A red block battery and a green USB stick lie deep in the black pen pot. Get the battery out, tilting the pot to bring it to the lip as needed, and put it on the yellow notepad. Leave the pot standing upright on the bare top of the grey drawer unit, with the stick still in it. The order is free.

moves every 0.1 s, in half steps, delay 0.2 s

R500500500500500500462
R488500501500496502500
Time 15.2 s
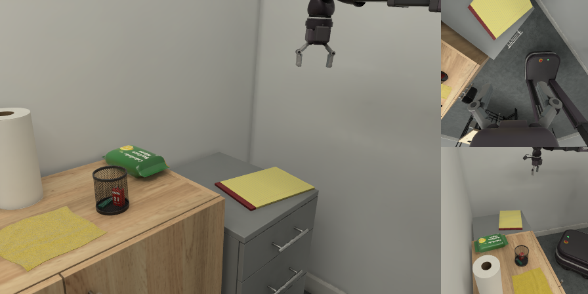C521 R564537497500600500600500501070e581488477

R470500501503490506500
R446500503505480510500
R424498503505472514500
R412498502508468515500
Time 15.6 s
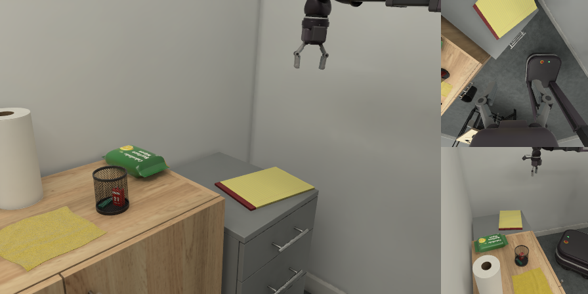C521 R558537498496600501600504509044e577488477

R409496499510466515500
R411496497510466515500
R413494494510466515500
R411494493511466513500
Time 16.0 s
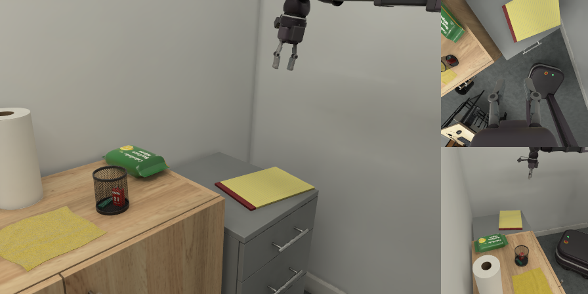C521 R542536498486599505594512530032e568488477

R413494490511466511500
R412494488513466511500
R414494486513466511500
R416494484513466509500
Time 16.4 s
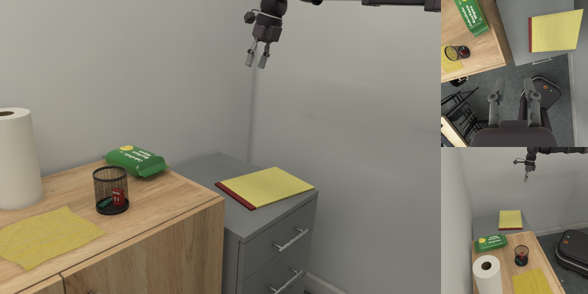C521 R523535496475597508582517554032e555488475

R416494482515466507500
R416494480515466507500
R417494476515466507500
R419494474515466505500
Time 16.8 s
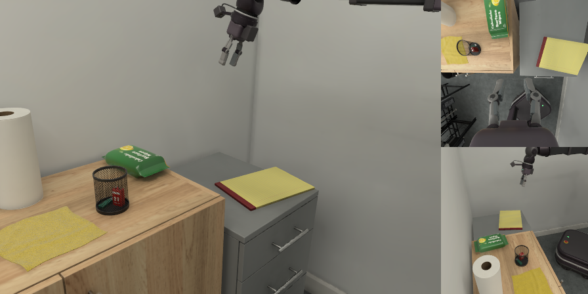C521 R502534491467594511562513577032e538488470

R419494472516466502500
R421494469516466502500
R422494467516466502500
R422494463516466502500
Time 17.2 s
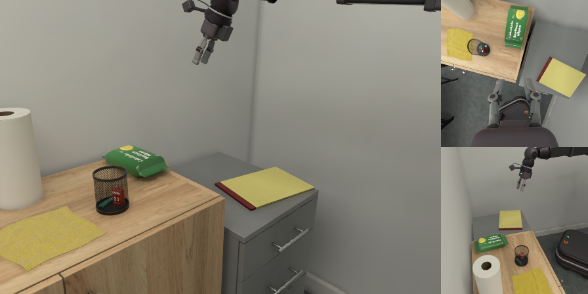C521 R486533486462592512543506590032e528488466

R424496461516466500500
R426496459516466498500
R428496457516466498500
R429498455516468498500
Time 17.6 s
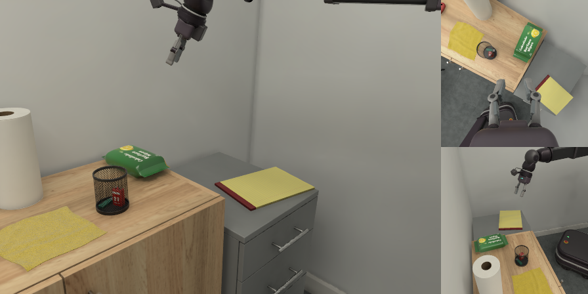C521 R470532478458590513519494598032e514488460

R429498451516468498500
R429498449516466496500
R433498448518466496500
R435498446518466496500
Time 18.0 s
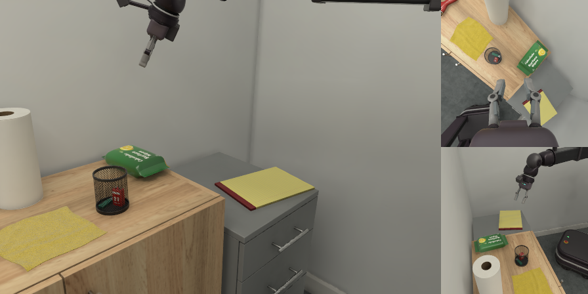C521 R452532467457589514491481598032e497488449

R436498444516468496500
R445500449514472497500
R458500460510478497500
R476500476506486497500
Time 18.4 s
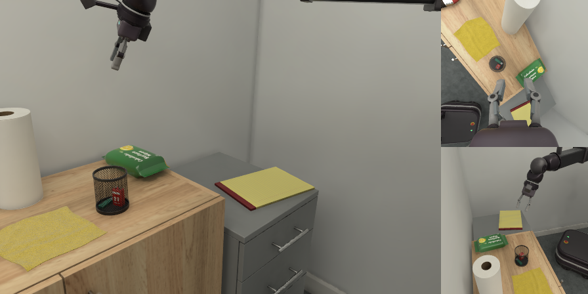C521 R440531456456589514471471591032e487488441

hold
hold
hold
hold
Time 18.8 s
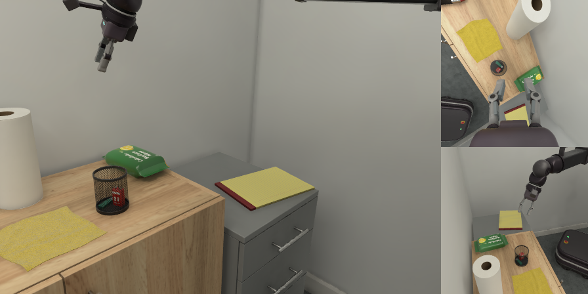C521 R436531452456589514462468587032e481488436

R500500500
R500506500e500506500
R500514500e500516500
R498526500e500526500
R498536500e500536500
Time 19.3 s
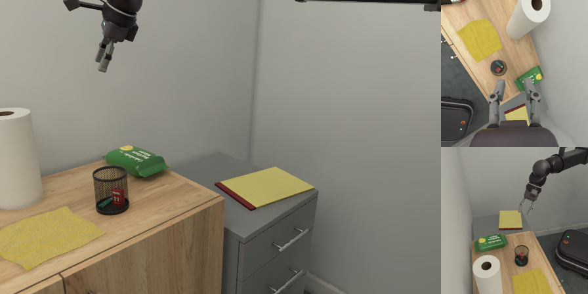C521 R436532452456589514462468587032e481490436

R500546500e498542500
R502554500e498544500
R500558500e494544503
R500554500e496544500
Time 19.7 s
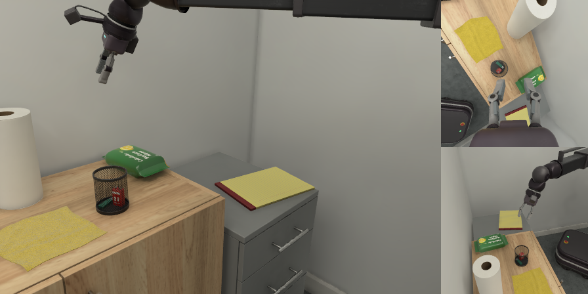C521 R435539452456589514462468587032e481496436

R500554502e498544500
R500552502e500544500
R500556500e498544500
R500556500e498544500
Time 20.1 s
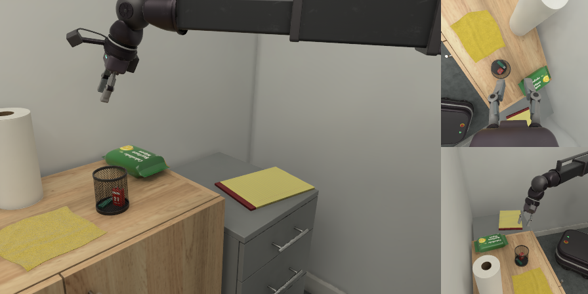C521 R436549452457589514462469587032e481506436

R500554500e500544500
R500554500e500544500
R500552500e500544500
R500554500e500544500
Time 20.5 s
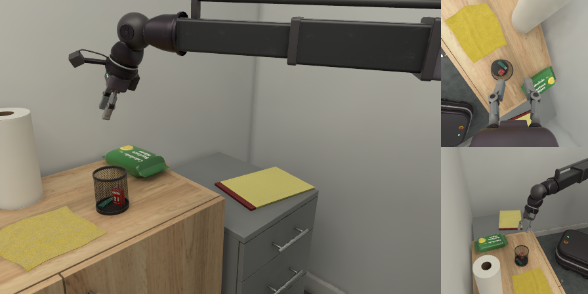C521 R436561452457589513462469587032e481518436

R500556500e498544500
R500556500e498544500
R500554500e500544500
R500554502e502544500
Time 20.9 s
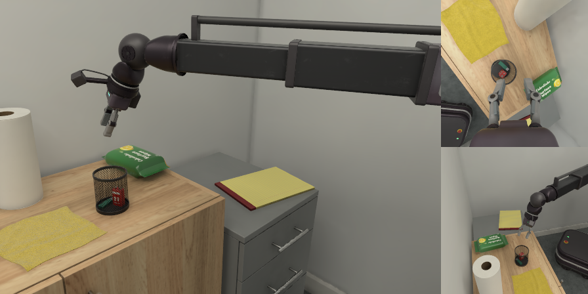C521 R436571452458590513462469587032e480528436

R500552502e500544500
R500552500e502544500
R500546500e504544498
R500536500e506538497
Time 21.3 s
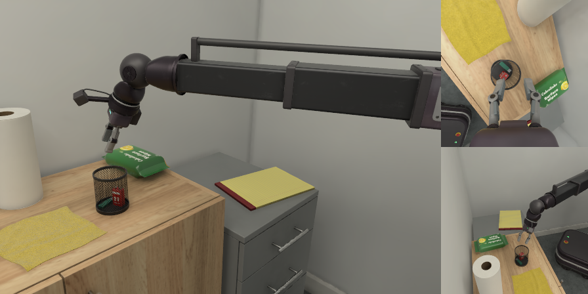C521 R435579452457589514462469587032e481536436

R502522500e504524498
hold
R500500500
hold
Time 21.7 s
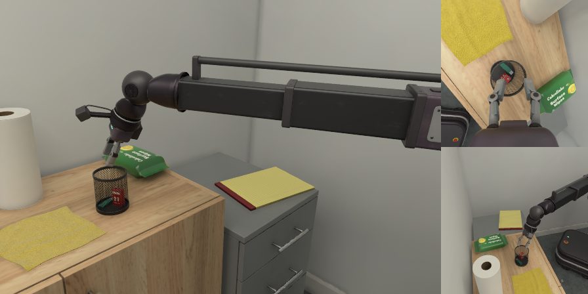C521 R436587452456589514463468587032e481544436

hold
hold
R500510502499500488500
R500518504496500474500
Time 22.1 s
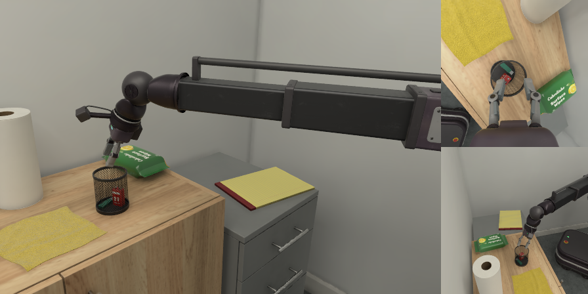C521 R435587452456589514462468587032e481544436

R497520506495502468500
R497516506495502466500
R499514506495500466500
R499510506495500468500
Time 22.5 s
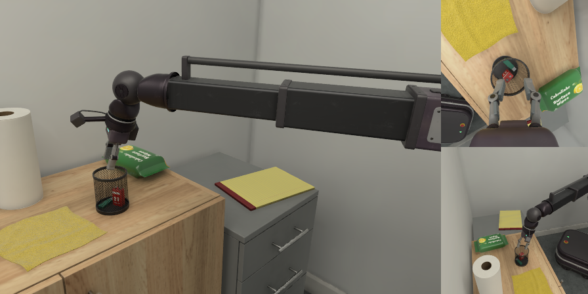C521 R435590452470595512459476588032e474544438

R498506504496502474500
R498504502496502482500
R500502502499500490500
hold
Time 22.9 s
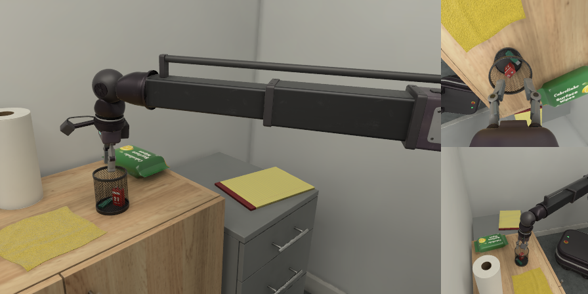C521 R435592453493599508455490589032e462544441

hold
hold
R500504500
R500516500e500516500
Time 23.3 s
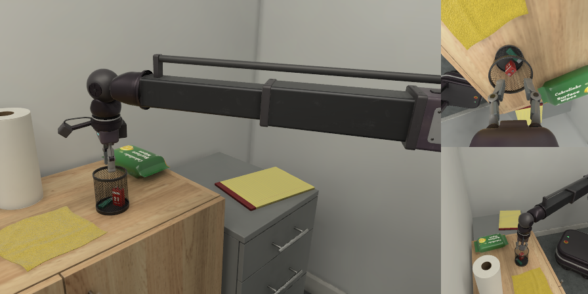C521 R435593454496600508455491589032e461544441

R500534500e500532500
R500548500e500544502
R500556500e498546502
R500558502e498544502
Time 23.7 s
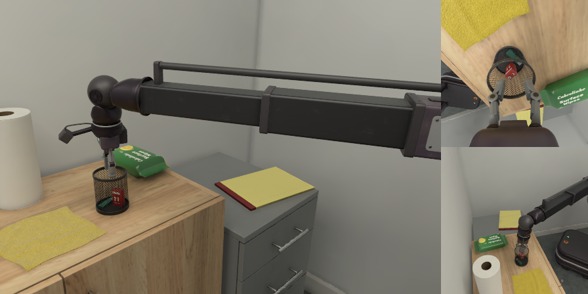C521 R435597453496600508455491589032e461547441

R500556502e498544502
R500550500e500544500
R500536500e500536498
hold
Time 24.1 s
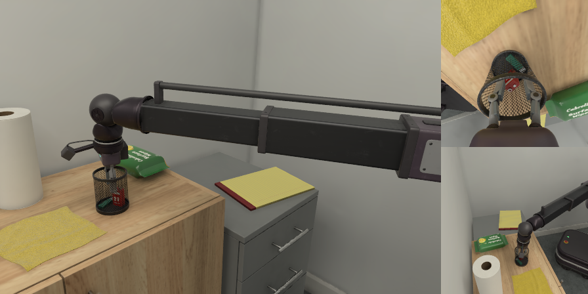C521 R435609454496600508455491589032e461560441

hold
hold
hold
hold
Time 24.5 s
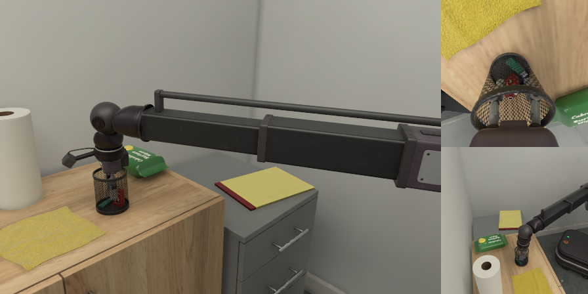C521 R435611454496600508455491589032e461562441

R498500502500512500500
R497500506500524500500
R501500506500532500500
R504500502500538500500
R506500499500540500500
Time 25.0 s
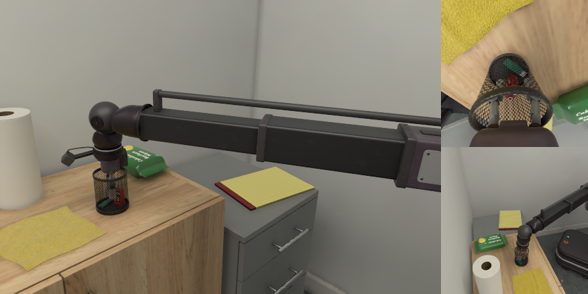C521 R435611454497600508468491594032e460562441

R504500500500538500500
R504500500500538500500
R502500498500538500500
R502500498500538500500
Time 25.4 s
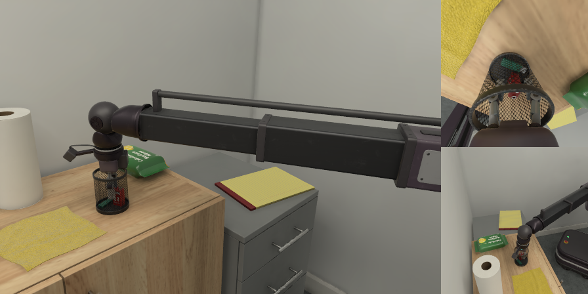C521 R436611454500600509493491599032e460562441

R504500498500538500500
R504500498500538500500
R504500498500536500500
R502500498500522500500
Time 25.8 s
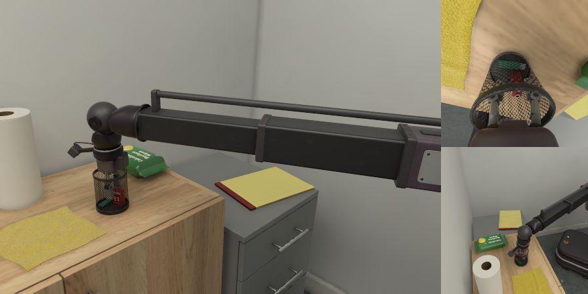C521 R436611454503600509525491596032e459562441

hold
hold
R500500500500500500478
hold
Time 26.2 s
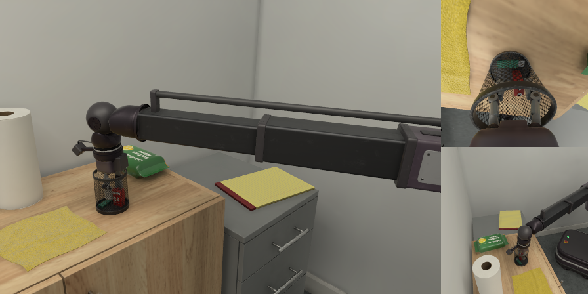C521 R437611453503600508535491593032e459562440

hold
hold
hold
hold
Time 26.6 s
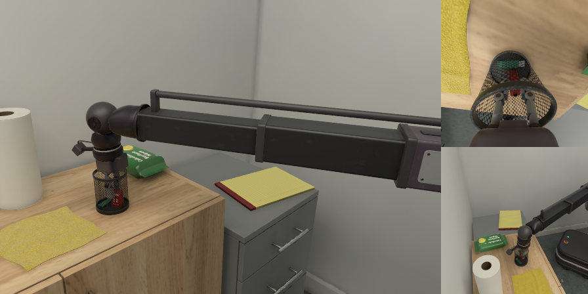C521 R437611453503600508535491593017e459562440

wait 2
R500496502
R500486502e502486500
R500470500e502470500
R500456500e502460500
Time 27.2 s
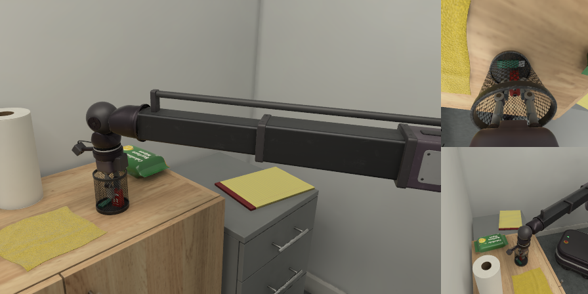C521 R437610454503600508535491593017e459561441

R500444500e502454498
R500438500e502454498
R500440500e502456498
R500442500e502456500
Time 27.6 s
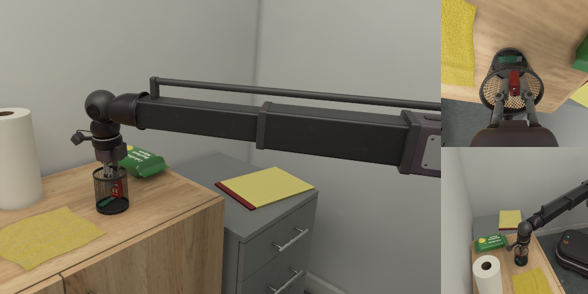C521 R436603454504600509535491593017e459554441

R500442500e502456500
R500442500e502456500
R500444500e502456500
R500450500e502456502
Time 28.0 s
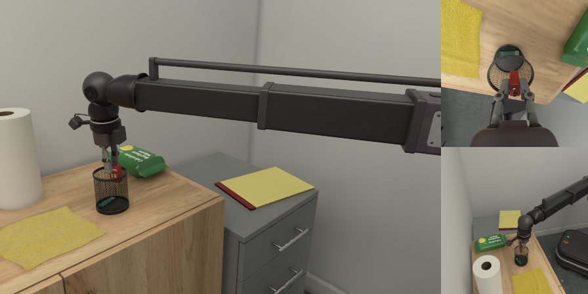C521 R436591453504600509535490593017e459542440

R500466500e502466502
hold
R500498500
hold
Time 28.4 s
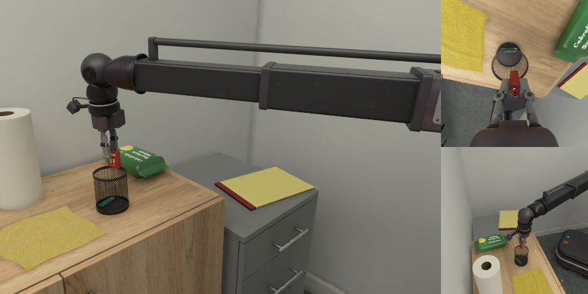C521 R436583453503600508535491593017e459535440

hold
hold
R512500521502502504500
R525500546505504508500
R541498572507506513500
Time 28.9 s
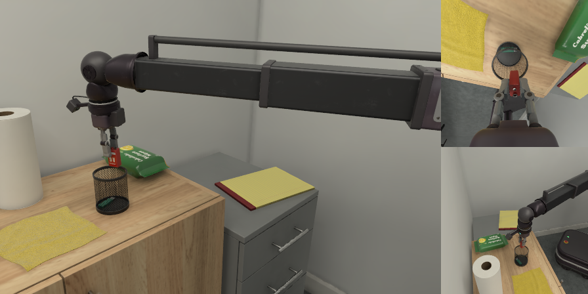C521 R436583454503600509535491593017e460535441

R550496586511506515500
R561494593511508515500
R565494590510508515500
R569494586510508515500
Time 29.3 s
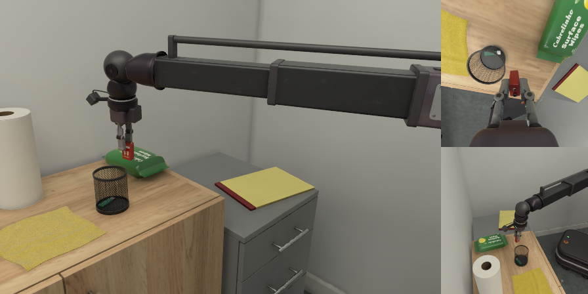C521 R446583470494599515540488591017e474535454

R572494583509510513500
R576494579509510513500
R580494577507508513500
R585494572507508511500
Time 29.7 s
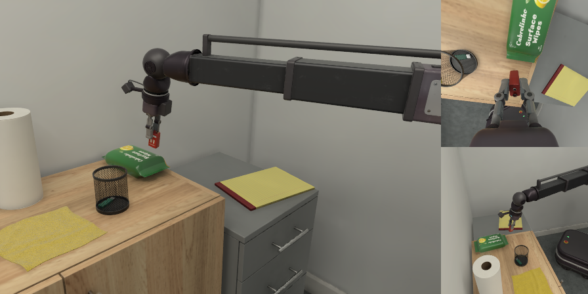C521 R459582486486597521546488588017e488535463

R589494568505510510500
R591494564505510510500
R592494557503510510500
R598494553503510508500
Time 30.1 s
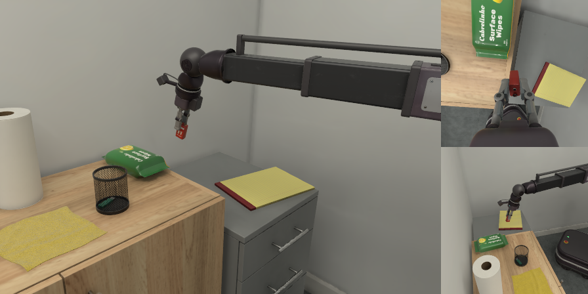C521 R477581502479594527553488584017e508535474

R599496549503510508500
R601496545501510508500
R604498538499510506500
R606498534500510504500
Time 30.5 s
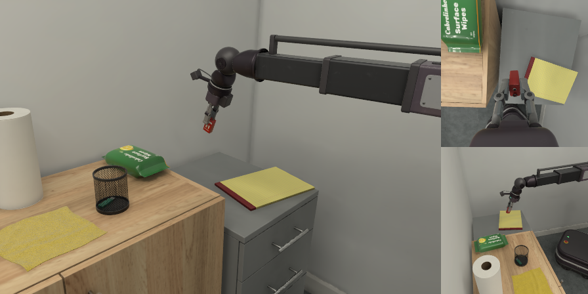C521 R500580515475592530561491579017e535535484

R607498530500510504500
R609498524498510504500
R604498518498510504500
R586500514498508502500
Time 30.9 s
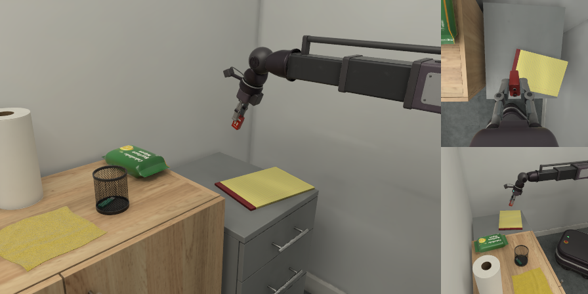C521 R523579522473591532567494574017e557535488

R561500508498506502500
R533500505
R510500501
hold
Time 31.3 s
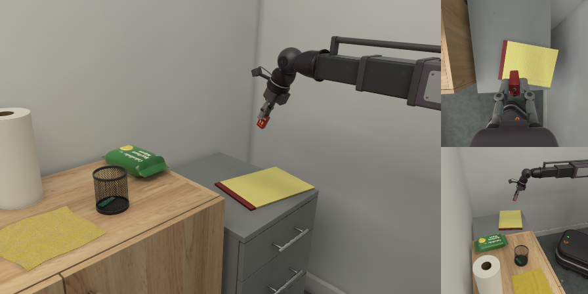C521 R539579524473591532570496571017e568535489

hold
R500502500
R500508500e500510500
R500520500e500520500
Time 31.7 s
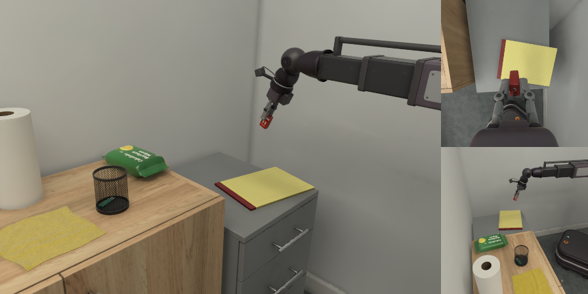C521 R540579524473591532571496571017e569535489

R500530500e500530500
R500540500e500538500
R500548500e498544502
R500556500e496546504
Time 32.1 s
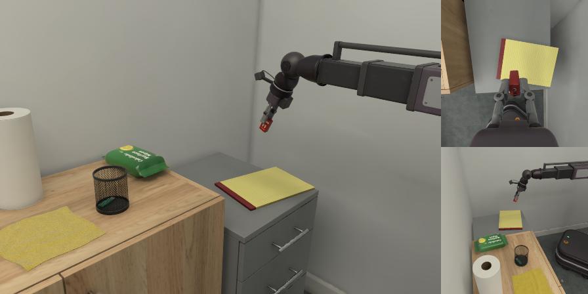C521 R540583524473591532571496571017e569539489

R500558500e496544504
R500558500e496544504
R500556500e498544502
R500554500e500544500
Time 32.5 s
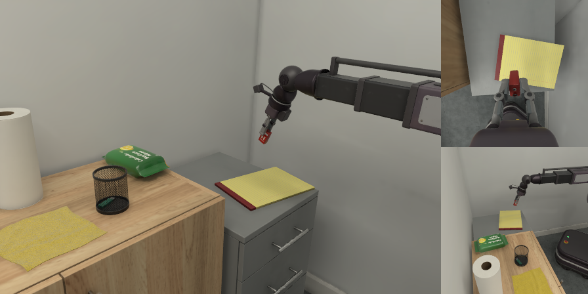C521 R540594524474591531570496571017e569551489

R500556500e500544502
R502556500e500544502
R502556500e500544502
R500556500e500544500
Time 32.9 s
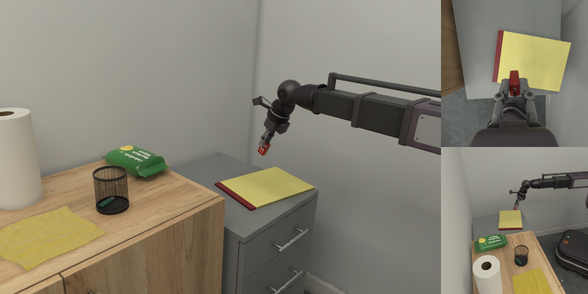C521 R540603524474591531570496571017e569558489

R500554500e498544500
R500556500e498544500
R500554500e500544500
R500554500e498544500
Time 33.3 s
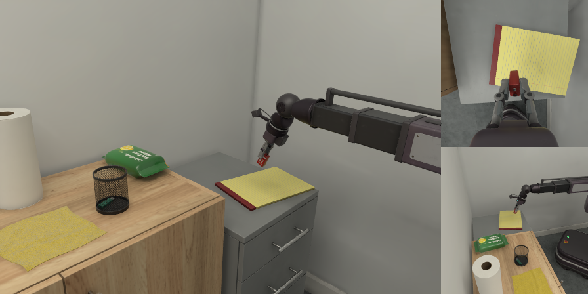C521 R540614524474591531570496571017e569571489

R500556500e498544502
R500554500e498544502
R500554500e500544502
R500552500e500544500
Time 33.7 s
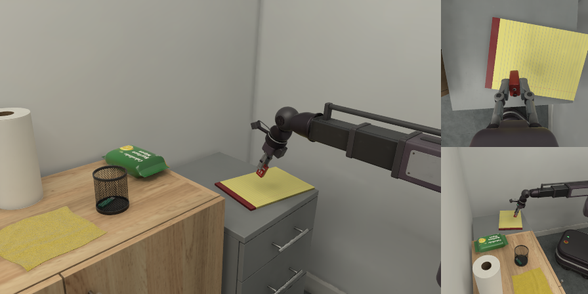C521 R540624524474591531570496571017e569581489

R500546500e502544498
R500536500e502538498
R500522500e502524498
R500508500
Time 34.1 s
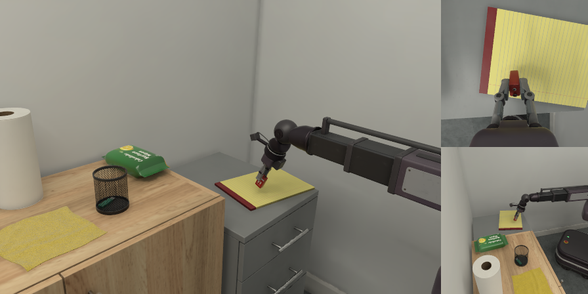C521 R540633524473591531570496571017e569588489

hold
hold
hold
R498510504489500491500
R495518507480500482500
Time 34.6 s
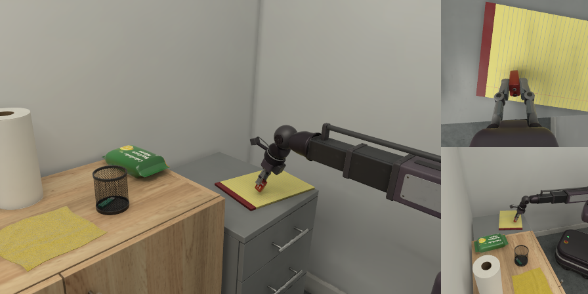C521 R540636524473591532571496571017e569591488

R491520511476500478500
R491514509474500476500
R493510509474500476500
R493508509476502478500
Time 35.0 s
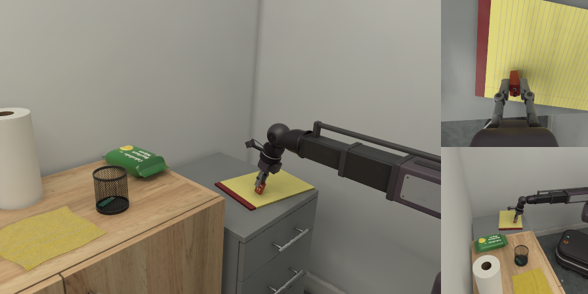C521 R539639526484597519570498571017e561591498

R495508509482502484500
R495506507487500487500
hold
hold
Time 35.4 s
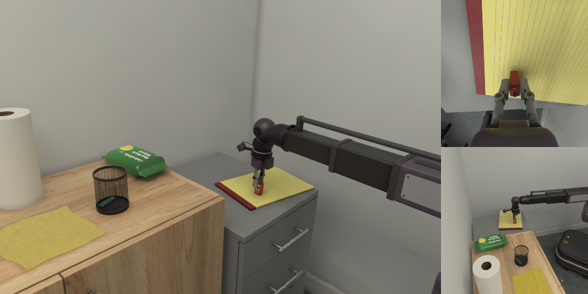C521 R537640527498600504570499571017e554591505

R500502500
hold
R500502500500500500511
hold
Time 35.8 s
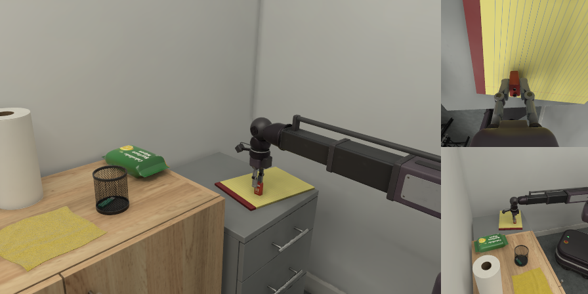C521 R537640527500600501570499571017e553592507

hold
hold
hold
hold
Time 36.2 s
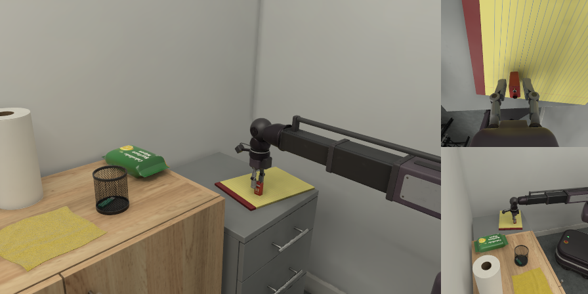C521 R537641528500600501570499571028e553592507

R500496500
R500488500e498488502
R500476500e498476502
R500464500e498464502
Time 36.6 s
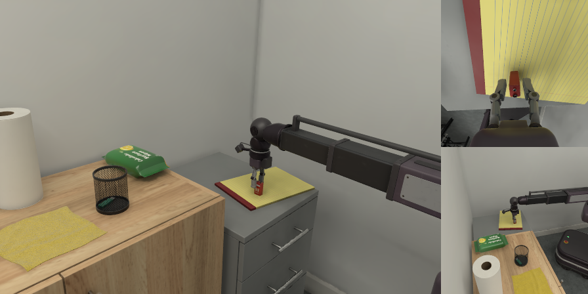C521 R537640528500600501570499571028e553591507

R500452500e498458502
R500444500e498454502
R500440500e498454502
R500444500e498456502
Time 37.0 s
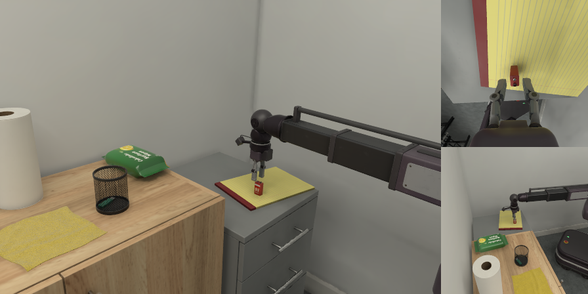C521 R537632527500600501570499571028e553585507

R500442500e498456502
R500442500e498456502
R500442500e498456502
R500442502e498456502
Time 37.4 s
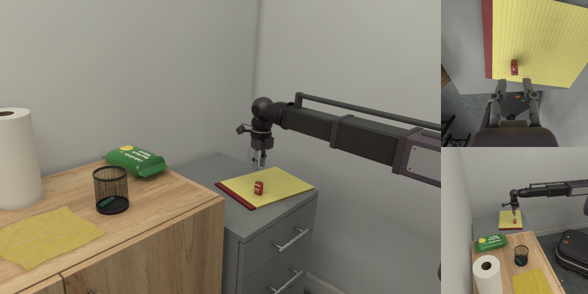C521 R537622527500600501570499571028e553575507

R500442502e498456502
R500442500e498456500
R500440500e498456500
R500442500e498456500
